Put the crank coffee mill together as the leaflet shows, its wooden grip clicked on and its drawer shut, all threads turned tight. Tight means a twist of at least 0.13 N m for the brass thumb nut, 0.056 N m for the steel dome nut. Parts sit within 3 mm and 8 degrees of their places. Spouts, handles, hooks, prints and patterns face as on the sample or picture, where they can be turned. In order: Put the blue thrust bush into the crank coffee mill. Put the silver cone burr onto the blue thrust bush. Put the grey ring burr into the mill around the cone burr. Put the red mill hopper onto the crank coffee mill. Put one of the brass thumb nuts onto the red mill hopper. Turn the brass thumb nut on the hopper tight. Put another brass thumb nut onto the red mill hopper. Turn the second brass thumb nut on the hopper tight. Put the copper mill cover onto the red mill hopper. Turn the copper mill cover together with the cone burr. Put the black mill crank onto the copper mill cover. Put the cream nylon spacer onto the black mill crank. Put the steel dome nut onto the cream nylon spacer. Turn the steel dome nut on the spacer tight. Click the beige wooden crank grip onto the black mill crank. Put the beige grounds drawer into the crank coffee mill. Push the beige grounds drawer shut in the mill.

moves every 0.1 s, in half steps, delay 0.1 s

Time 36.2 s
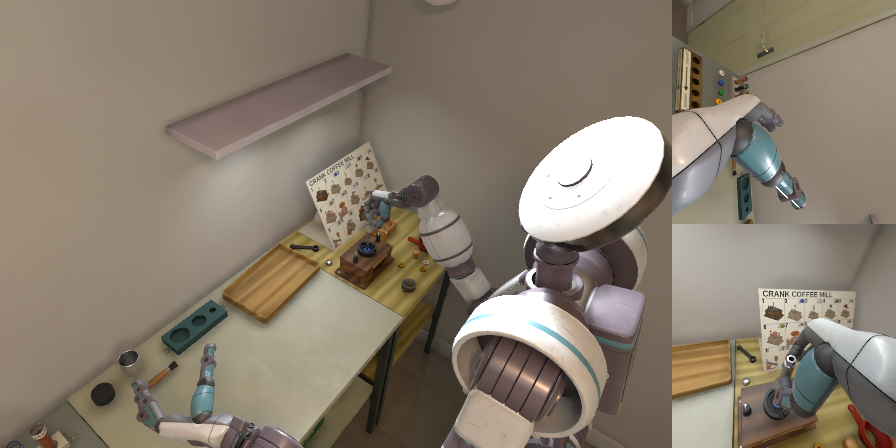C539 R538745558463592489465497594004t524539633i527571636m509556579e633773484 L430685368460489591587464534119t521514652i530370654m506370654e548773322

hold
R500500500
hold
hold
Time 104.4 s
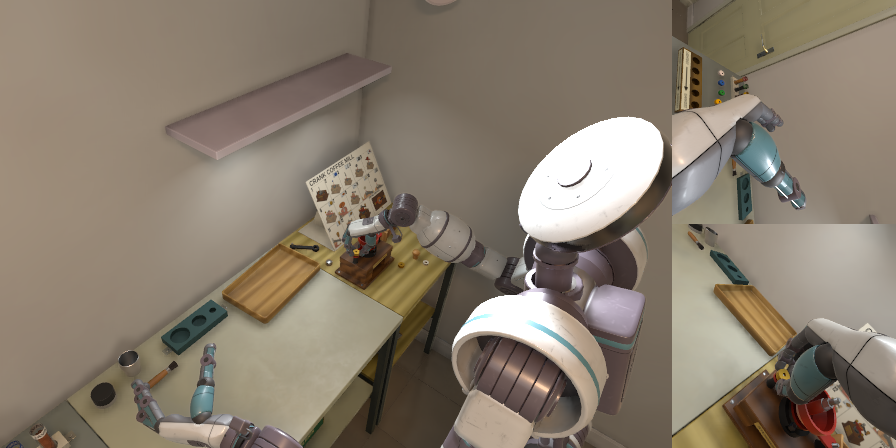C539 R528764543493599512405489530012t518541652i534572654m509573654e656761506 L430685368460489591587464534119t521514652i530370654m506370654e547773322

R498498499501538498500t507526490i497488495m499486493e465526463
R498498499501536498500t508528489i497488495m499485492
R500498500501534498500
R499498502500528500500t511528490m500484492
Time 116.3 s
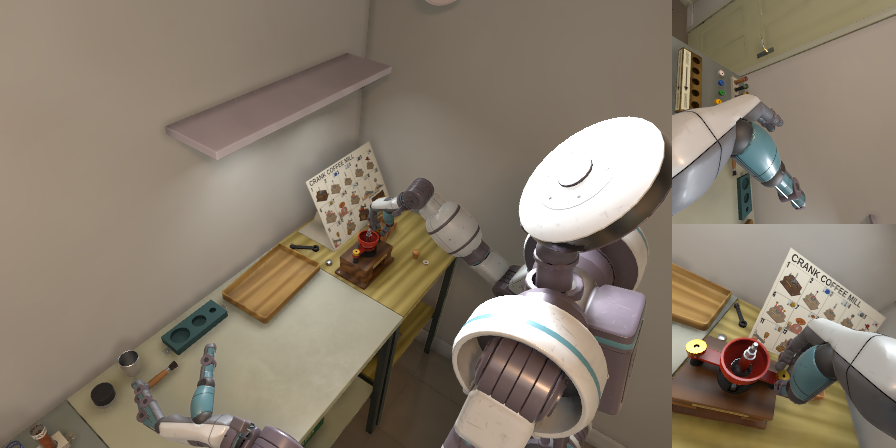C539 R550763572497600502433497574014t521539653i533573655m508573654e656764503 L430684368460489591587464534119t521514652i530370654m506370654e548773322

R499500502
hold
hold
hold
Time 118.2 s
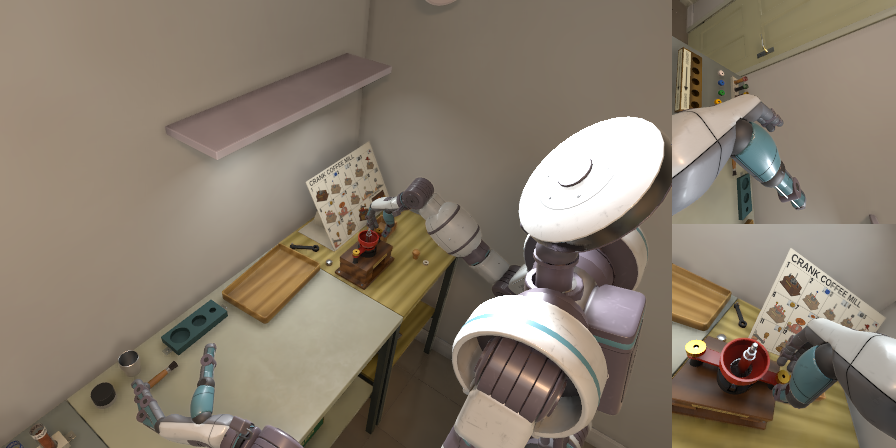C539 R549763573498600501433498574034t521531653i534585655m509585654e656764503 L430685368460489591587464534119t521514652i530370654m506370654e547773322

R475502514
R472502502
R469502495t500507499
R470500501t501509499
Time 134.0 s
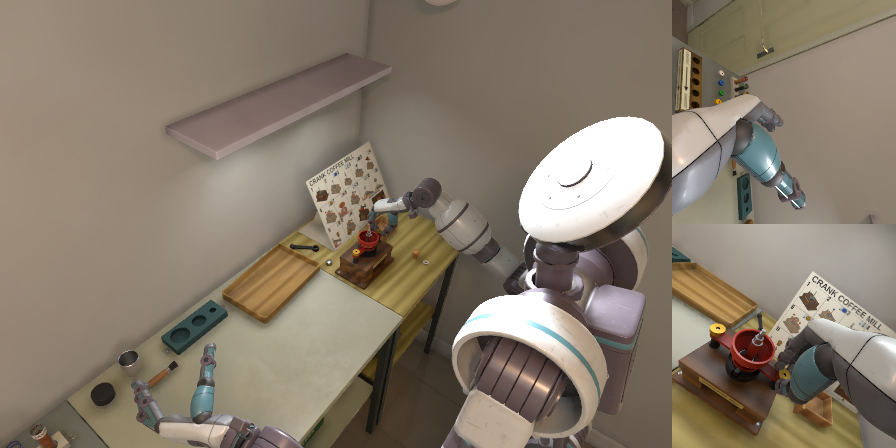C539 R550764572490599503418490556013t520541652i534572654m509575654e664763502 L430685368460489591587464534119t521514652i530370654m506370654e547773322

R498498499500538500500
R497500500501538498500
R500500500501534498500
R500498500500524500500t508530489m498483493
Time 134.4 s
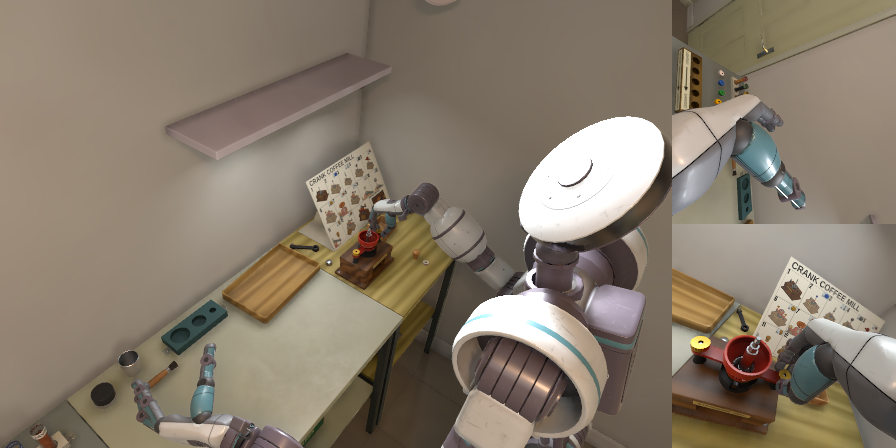C539 R550764571491599505435490575013t518540652i534571654m509576654e657768496 L430685368460489591587464534119t521514652i530370654m506370654e548773322

R500500503500516500500
R500500503501514498500
R502500501501514498500t510530489m499482492
R502500501500514500500
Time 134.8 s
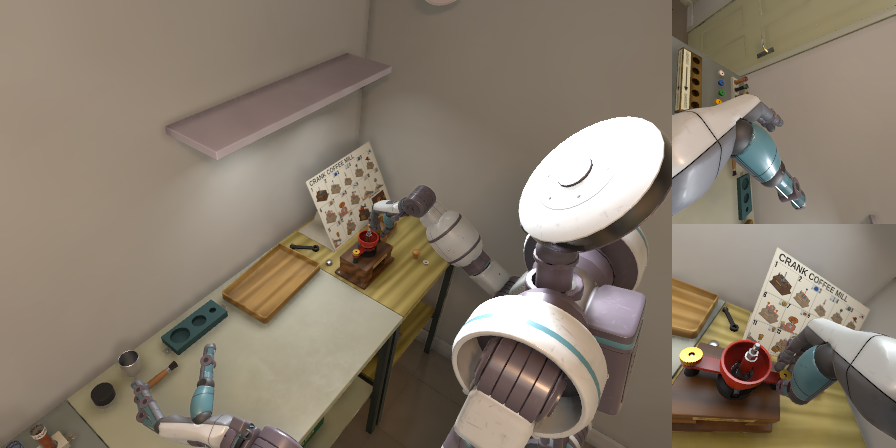C539 R550764571492599507445490583013t518540652i534571654m508576655e654769494 L430685368460489591587464534119t521514652i530370654m506370654e548773322

R500500503500514500500
R502500501500514500500
R503500502501514498500
R505500503500514500500
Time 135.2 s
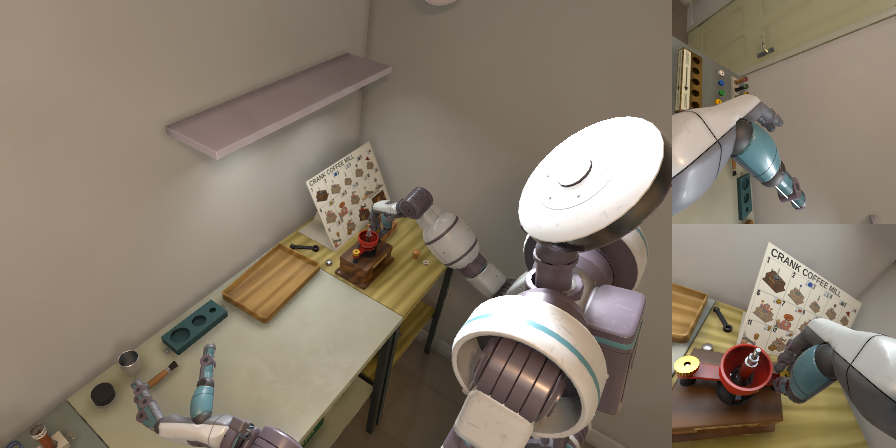C539 R549764571492599507452490587010t524542652i534569653m508576655e651770492 L430685368460489591587464534119t521514652i530370654m506370654e548773322

R505500503500514500500
R505500503500514500500t502528489i497491497m500481491
R502500501500498500500
hold
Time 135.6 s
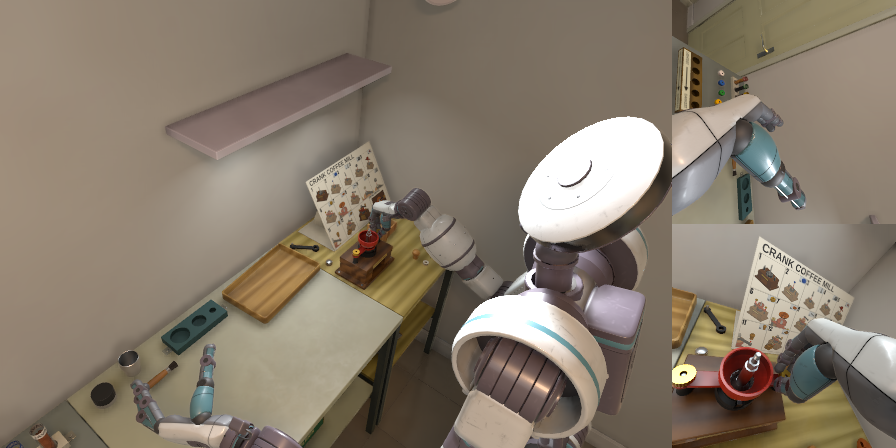C539 R549764571493599508459490591010t524542652i534568653m508577655e649771491 L430685368460489591587464534119t521514652i530370654m506370654e548773322

hold
hold
hold
R500500500
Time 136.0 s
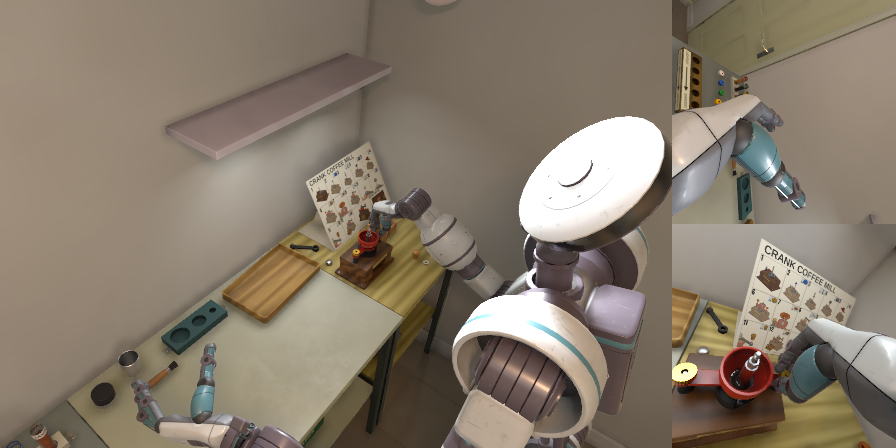C539 R549764571492599508456490589011t523542652i533569654m510577655e650770491 L430685368460489591587464534119t521514652i530370654m506370654e548773322

hold
Rt502528489m498480490
hold
R500500500
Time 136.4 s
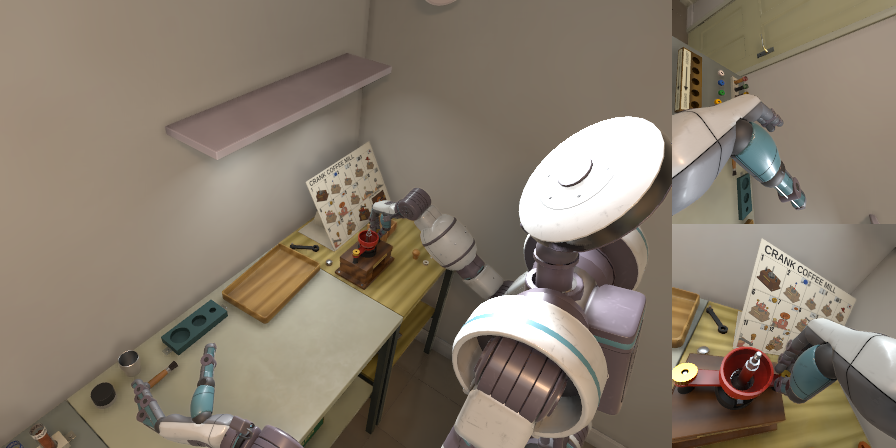C539 R549764571492599507456490589010t523542652i533568653m510577655e649770491 L430685368460489591587464534119t521514652i530370654m506370654e548773322

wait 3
Rt501528489i499492497
Rt500514495i499496498m499489495
Rt501500500i499500500m500499500
Rt500499500i500501500m500501500
hold
Rt500500499i500501500
Rm500500499
Rt500496500i499506500m500504499
Rt500491501i500514500m499508499
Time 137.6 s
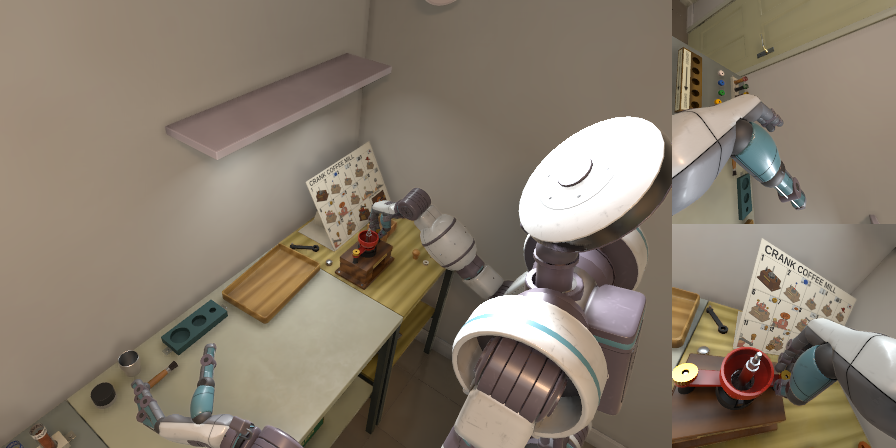C539 R549764571492599507456490589016t522539652i533571654m510579655e649770491 L430685368460489591587464534119t521514652i530370654m506370654e548773322

Rt499490501i500517500m499508499
Rt499495501i501511501m499503500
Ri501503500m500499500
Ri501498500
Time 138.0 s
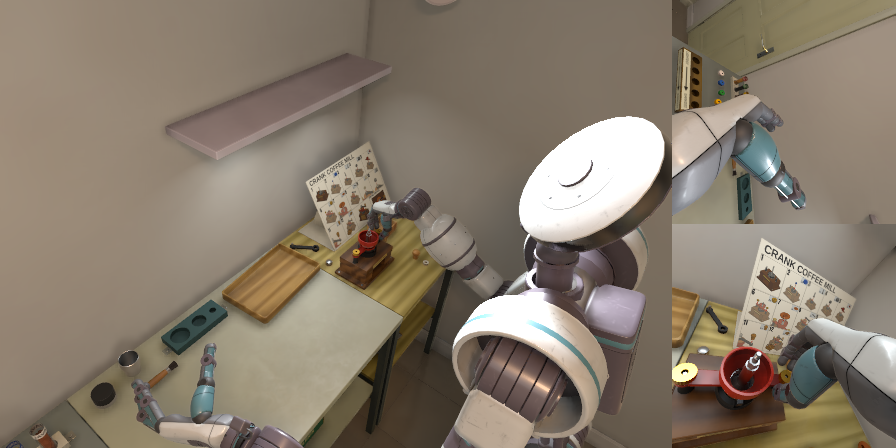C539 R549764571492599508457490589035t522531653i533586654m509586654e649770491 L430685368460489591587464534119t521514652i530370654m506370654e548773322

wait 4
R502500501
hold
hold
hold
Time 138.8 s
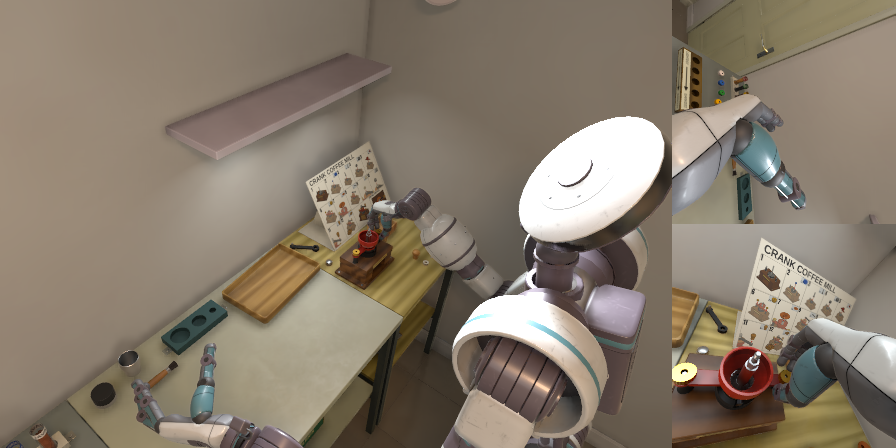C539 R549764571492599508456490589033t522531653i534584654m509585654e649770491 L430685368460489591587464534119t521514652i530370654m506370654e548773322

R502500501500498500500
R504500501500494500500
R504500501500486500500
R502500501500480500500
R503500502500472500500
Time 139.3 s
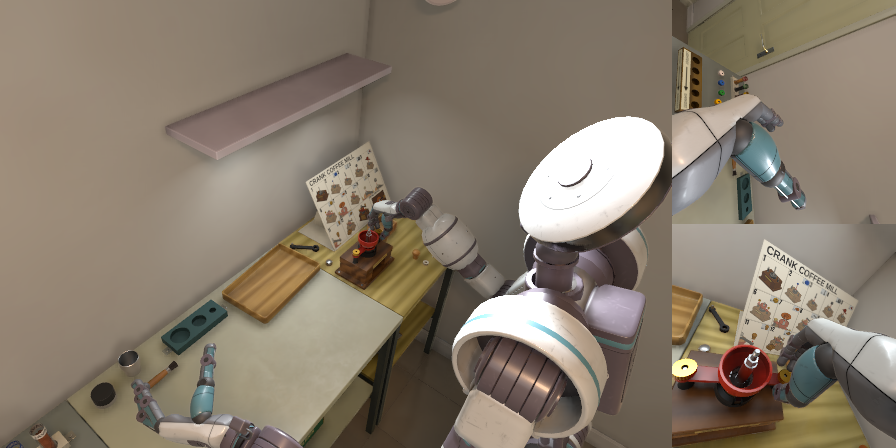C539 R550764571492599507451490586033t522531653i534584654m509585654e652769493 L430685368460489591587464534119t521514652i530370654m506370654e548773322

R503500502500466500500
R503500502499464502500
R503500502499462502500
R503500502499462502500
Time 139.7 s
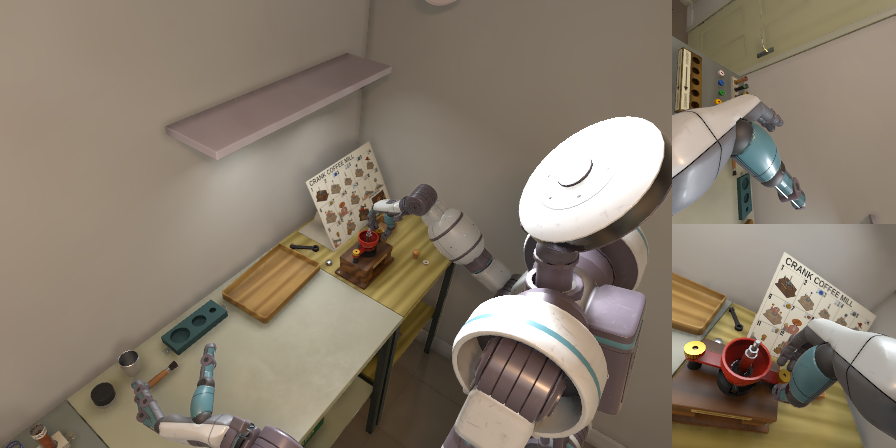C539 R550764572491599505432490573033t522531653i534584654m509585654e660766498 L430685368460489591587464534119t521514652i530370654m506370654e548773322

R503498502500462503500
R502500501499462502500
R503500502500464500500
R502500504500470500500
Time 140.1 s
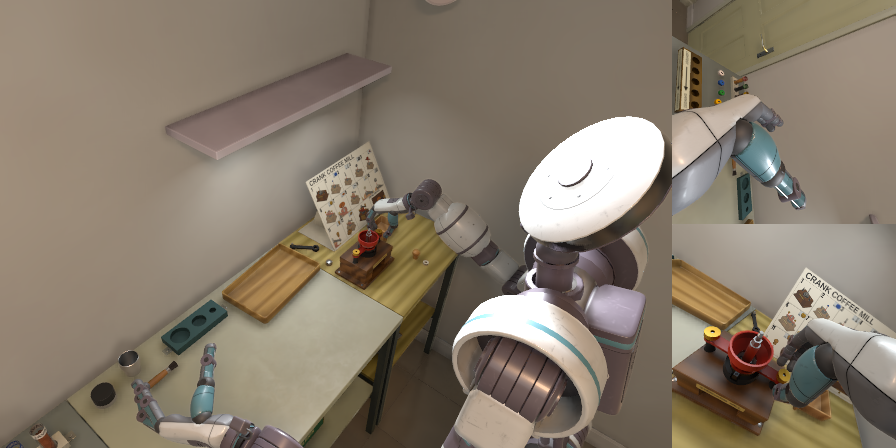C539 R551764572490599503415490551033t522531653i534584654m509585654e666761505 L430685368460489591587464534119t521514652i530370654m506370654e548773322

R500500503499476502500
R500500500499482502500
R500500500500488500500
hold
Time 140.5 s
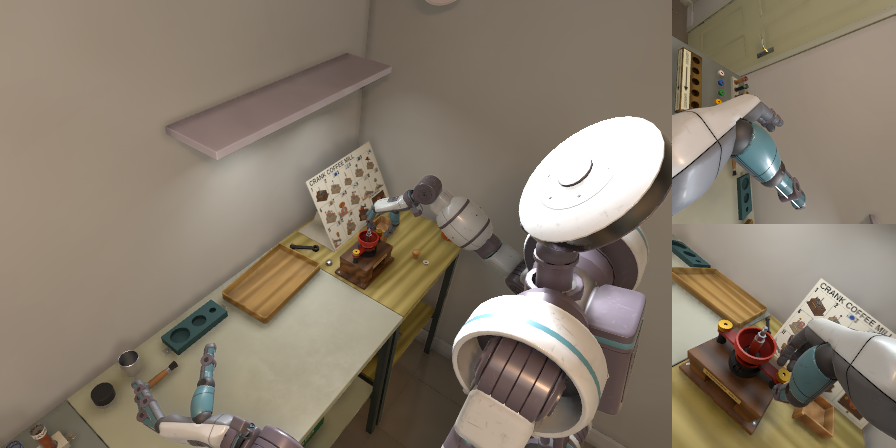C539 R551764572489599501408490538033t522531653i534584654m509585654e668759507 L430685368460489591587464534119t521514652i530370654m506370654e548773322

hold
R500500500t500502500m500499501
Rt500506500i500497501m500496501
Rm500495500
Rt500505499i500496500m500494499
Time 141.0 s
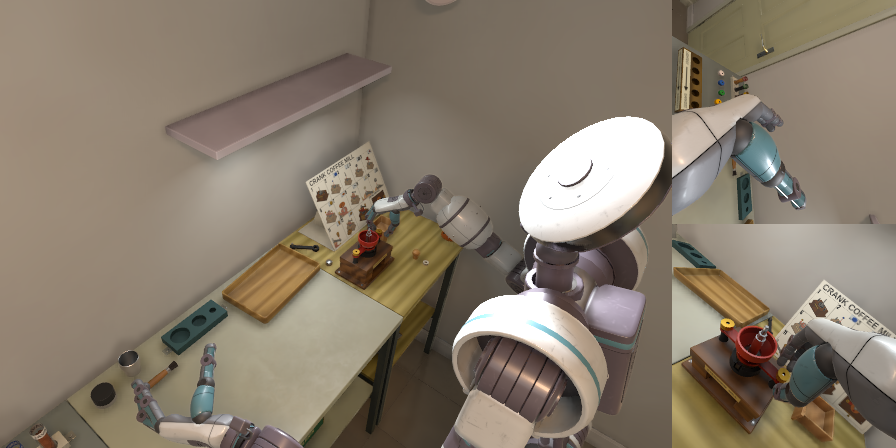C539 R551764572489599501407490536029t522534654i534583655m509583655e668758508 L430685368460489591587464534119t521514652i530370654m506370654e548773322

Rt500505500i500494500m500494500
Ri500494500m500495500
Ri500495500m500498500
Rt499500500i500494500m500501500
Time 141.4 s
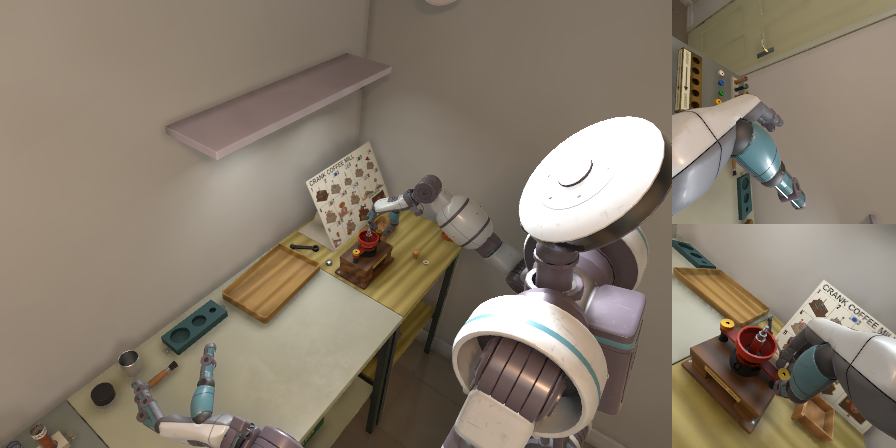C539 R551764572489599501407490536018t522539653i534578655m509578655e668758508 L430685368460489591587464534119t521514652i530370654m506370654e548773322

Rt501511497i499494498m499493497
Rt502521493i498490496m499488495
R500500500500502500500t502523492i498490496m499487495
R500500500499514502500t502522492i498489496
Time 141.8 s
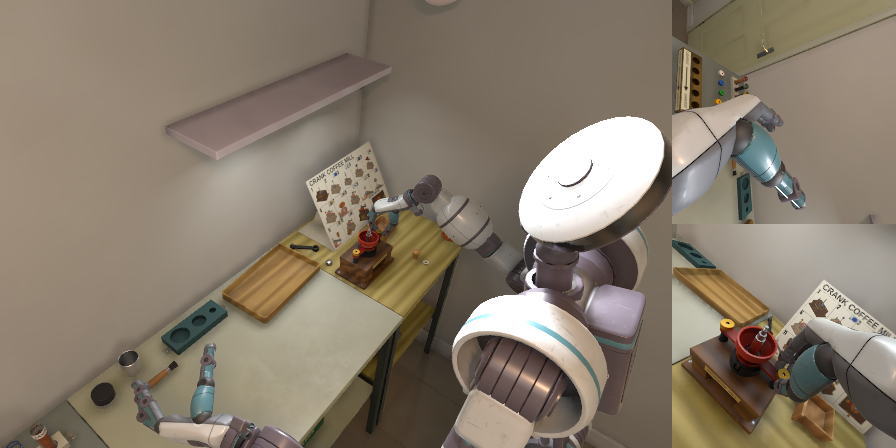C539 R551764572490599501407490536014t522541653i534575655m509575654e668758508 L430685368460489591587464534119t521514652i530370654m506370654e548773322

R501498498500528500500
R501498498500536500500
R498498499500538500500
R498498499500540500500
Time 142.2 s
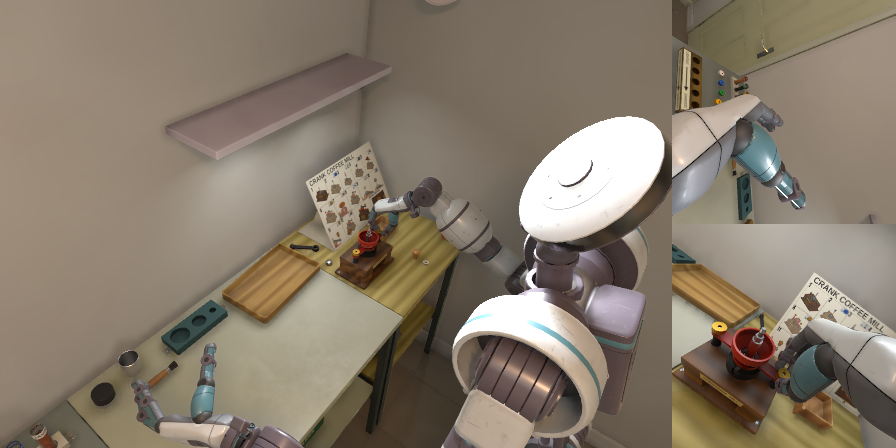C539 R551764572489599502416490553012t520542652i534575654m509575654e665762503 L430685368460489591587464534119t521514652i530370654m506370654e547773322

R500498500501540498500t506524492i497488496m500488495
R500498500501538498500t508527490i497487496m499486494
R499498502500536500500t509530489i497486495m499484493
R502498501500528500500t511530488
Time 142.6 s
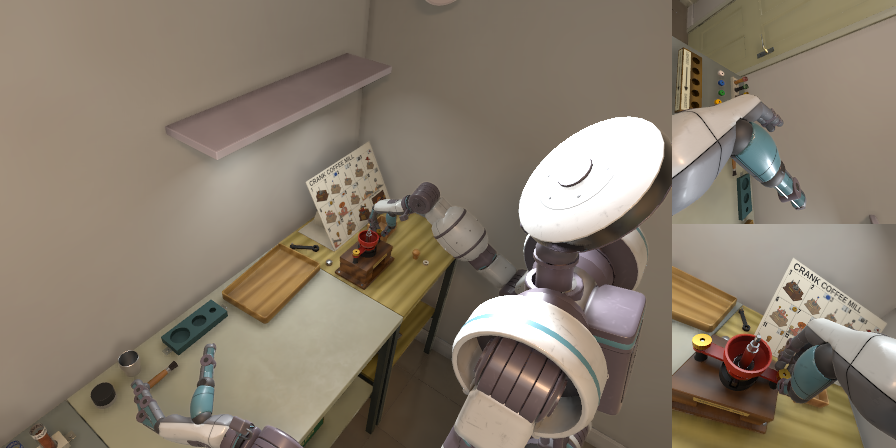C539 R550764571491599505433490574012t516542652i534573654m509576655e659767497 L430685368460489591587464534119t521514652i530370654m506370654e547773322

R502498501501520498500m499483492
R500498503501516498500t513530488
R500498503500514500500
R502498501500514500500
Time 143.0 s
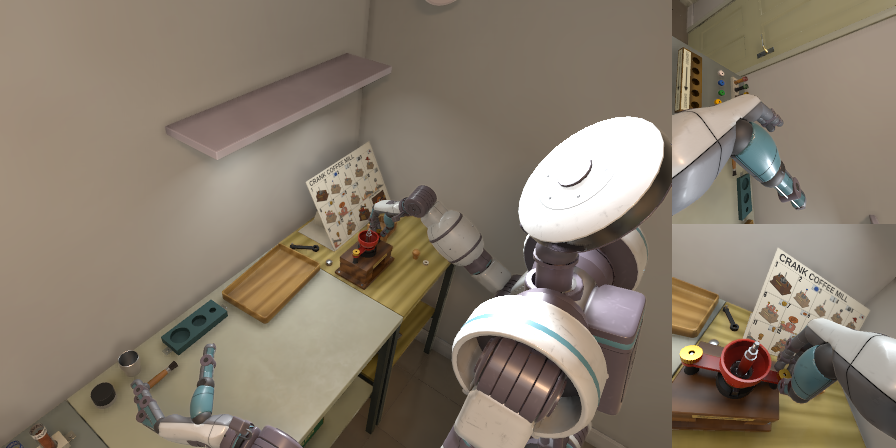C539 R550764571491599506444490582011t516543652i535572654m509576655e656768495 L430685368460489591587464534119t521514652i530370654m506370654e547773322

R503498502500514500500
R502498504500514500500t514530488i496487495
R500500500500500500500
Rt515530488
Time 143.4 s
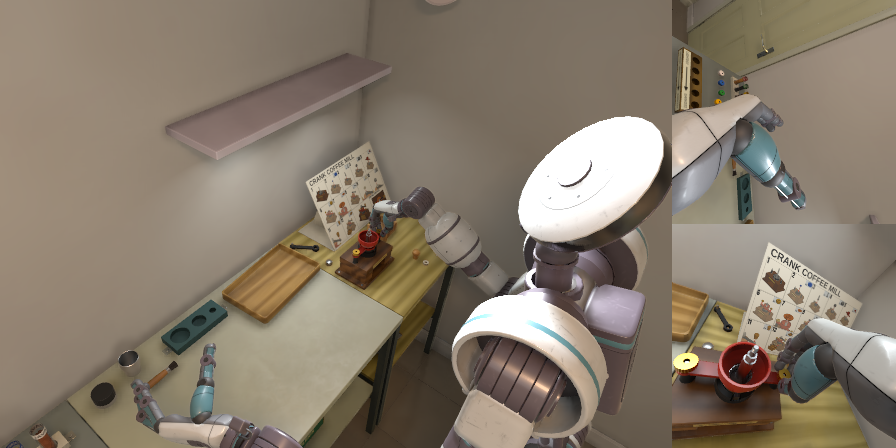C539 R550764571491599507450490586011t516543652i535572654m508576655e654769493 L430685368460489591587464534119t521514652i530370654m506370654e548773322

R502500501
hold
Rt516530488i496486494
Rt515528489
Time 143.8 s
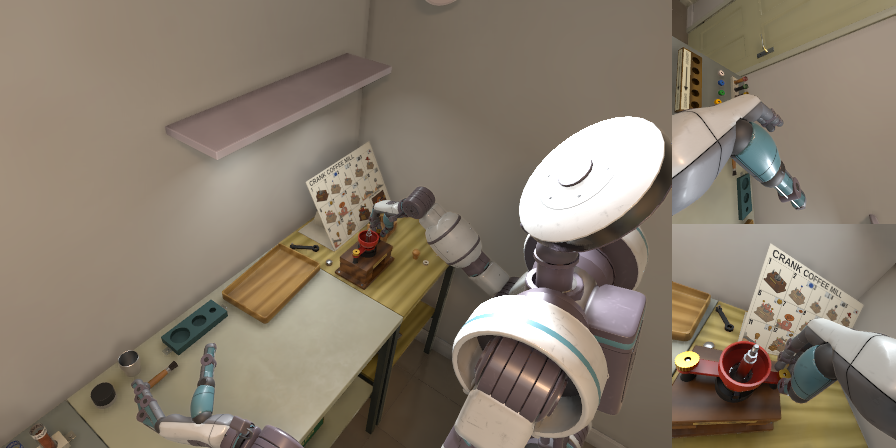C539 R550764571491599507448490585011t516543652i534573654m508576655e655769494 L430685368460489591587464534119t521514652i530370654m506370654e548773322

Rt508514496i498493498m500492497
Rt499500500i501500500m500499500
Rt499500500m500501500
Rt499500500i500501500
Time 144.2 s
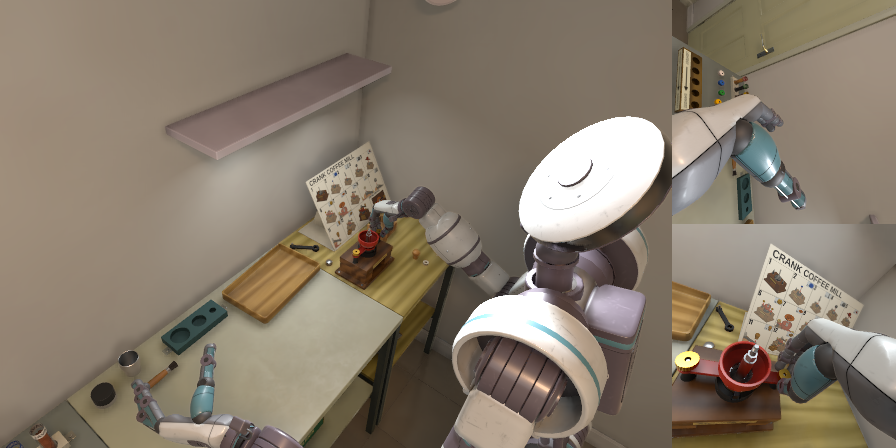C539 R550764571491599507448490585014t516541653i535573654m508577655e655769494 L430685368460489591587464534119t521514652i530370654m506370654e548773322

Rt500500499m500501500
Rt501499500i499502500
Rt501495499i499506499m500505499
Rt504490500i500510499m500509499
Rt505490500i499511499
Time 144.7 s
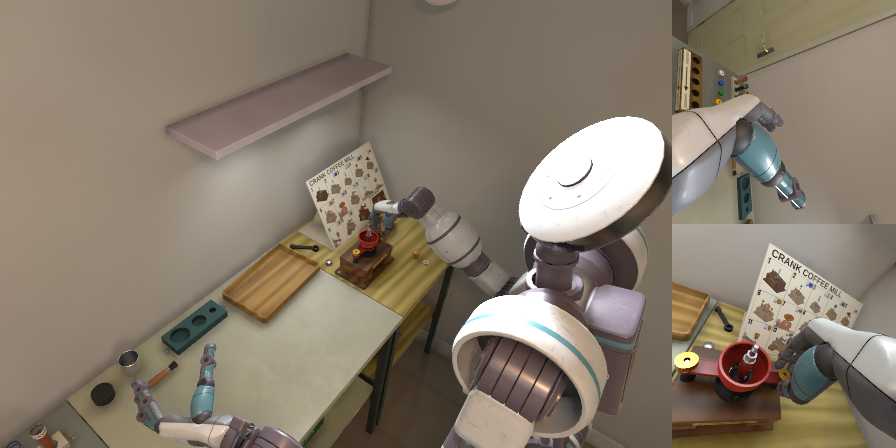C539 R550764571492599507449490585021t516538652i535578654m508580655e655769494 L430685368460489591587464534119t521514652i530370654m506370654e548773322

Rt504495501i499506500m501503500
Ri499501501
hold
Rm500499500
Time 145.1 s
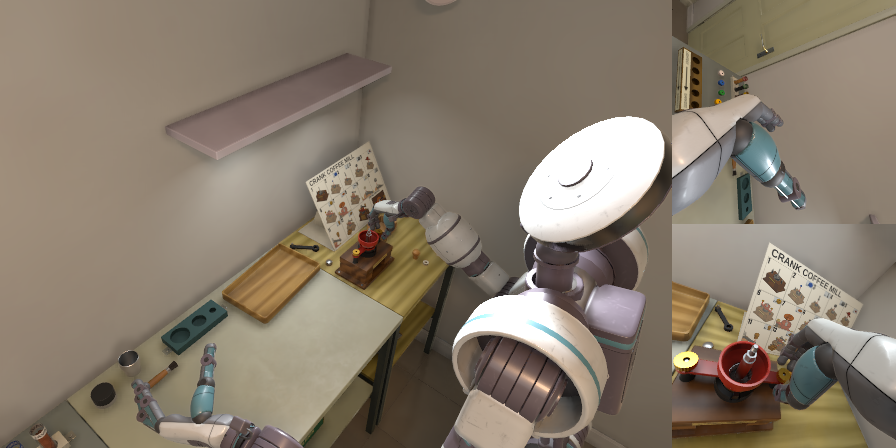C539 R550764571492599507449490585035t521531653i534586654m509585654e655769494 L430685368460489591587464534119t521514652i530370654m506370654e548773322

Ri500499500
R500492500
R500482500
R500474500
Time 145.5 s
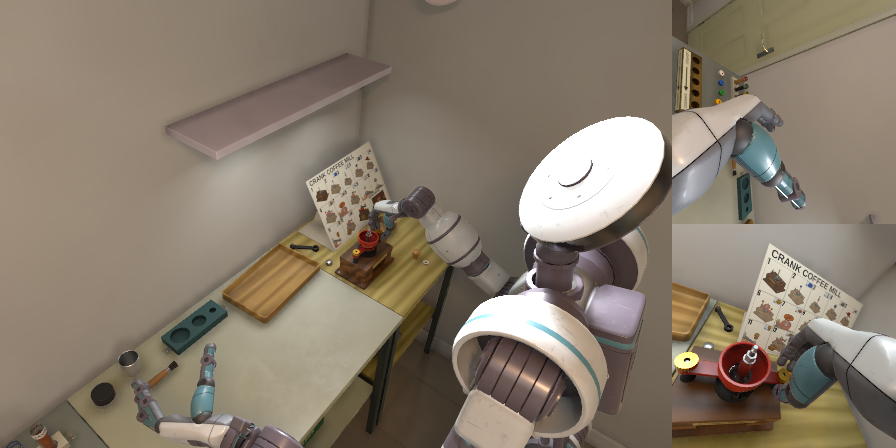C539 R550762571491599507449490585033t521531653i534585655m509585654e654768495 L430685368460489591587464534119t521514652i530370654m506370654e548773322

R500474500
R500480500
hold
hold
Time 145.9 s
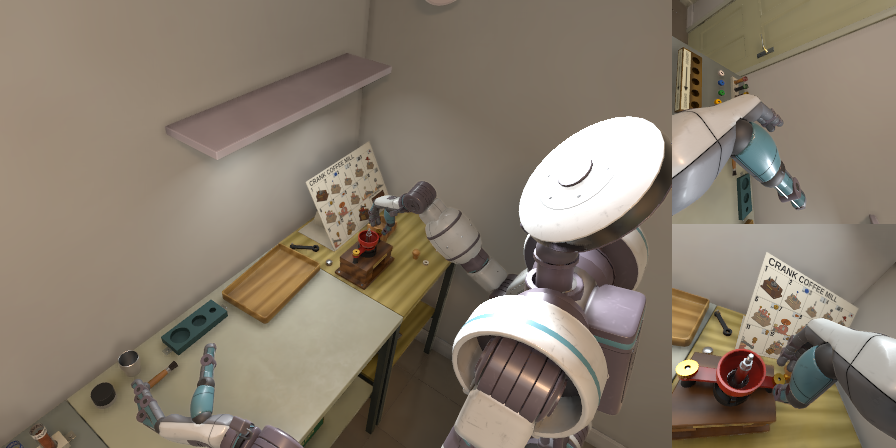C539 R550758571491599507449490585033t521531653i534585655m509585654e653768496 L430685368460489591587464534119t521514652i530370654m506370654e548773322

hold
Rt501498501i500503501m500499499
Rt500488503i498515503m499489493
Rt500473502i496531502m498477472
Rt500462499i493535499m499471450
Rt501469497i491529496m500482450
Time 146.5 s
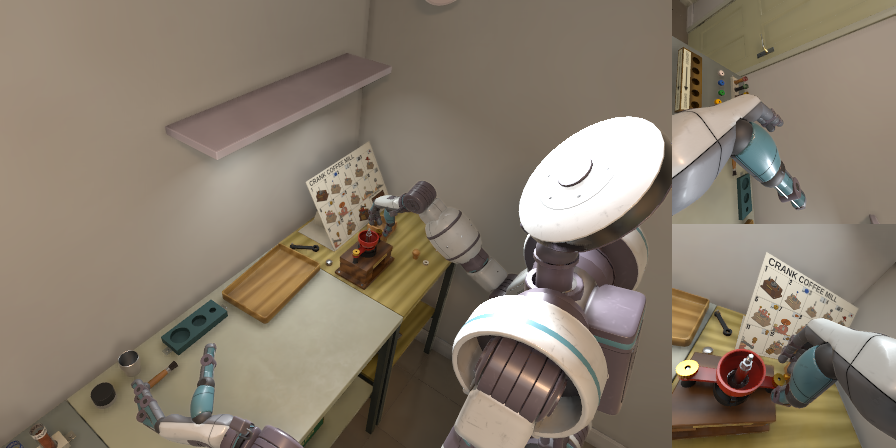C539 R550758571491599507449490585053t521514656i531607658m508566636e653768496 L430685368460489591587464534119t521514652i530370654m506370654e548773322

Rt501479496
Ri495507497m501499487
Rt500496499m500500496
Rm500500498
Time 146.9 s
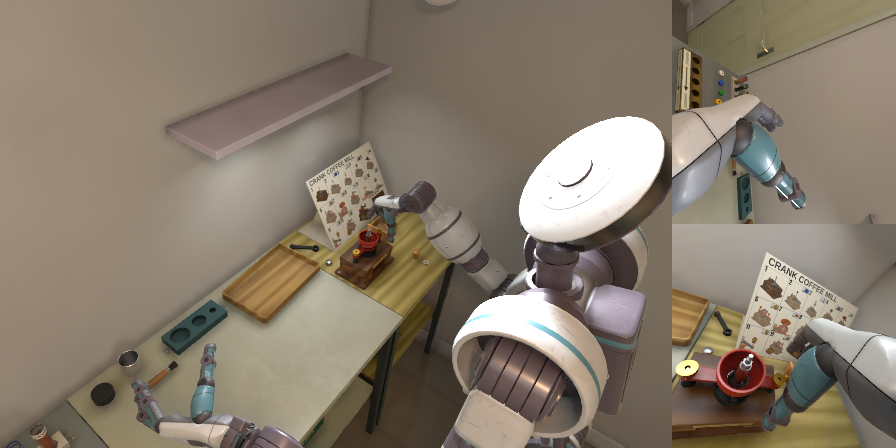C539 R550758571491599507449490585083t522487652i523627654m508554595e653768496 L430685368460489591587464534119t521514652i530370654m506370654e548773322

hold
hold
Ri499499500
R503500502503500500500t500503501i499496501
R508502503506502502500t500507501i500493500
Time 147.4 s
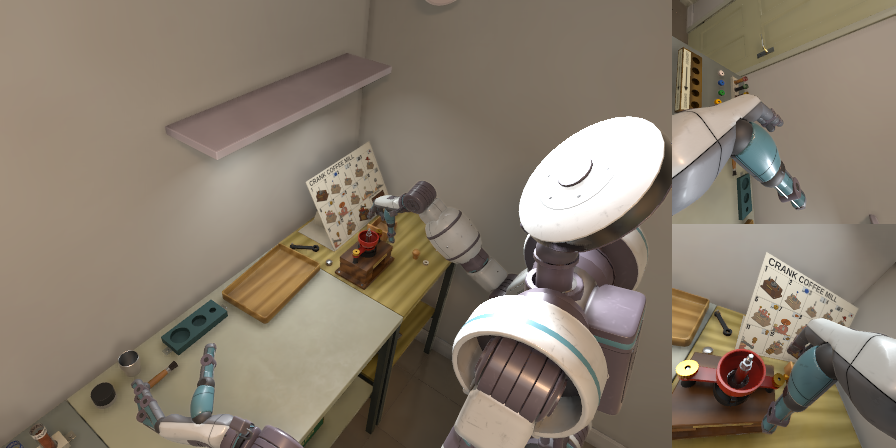C539 R551758572492599507449489585081t522487652i521622655m508554593e653768496 L430685368460489591587464534119t521514652i530370654m506370654e548773322

R521506505513504502500t500510501i500493499
R535512510519506504500t500511500i500492499
R561522521524508505500t500510500i500492499
R581530531525510506500t500510500i500491500
